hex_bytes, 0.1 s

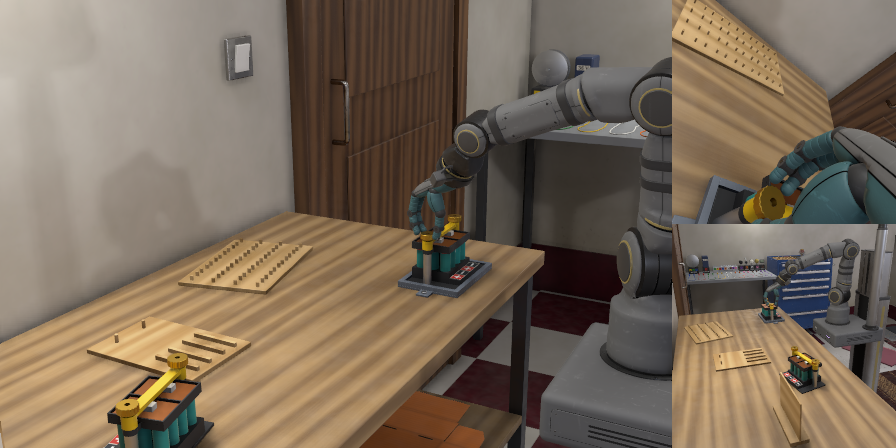R 150 465 1410, 0 100 0, -56 0 83, 30, tips 13 18 105, 20 61 105, 5 61 105. Base. Camera 573, -1 30 95, 100 3 0

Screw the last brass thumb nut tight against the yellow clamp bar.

7FF7FC80280A7F66459F9800800800800800800800800800800800800
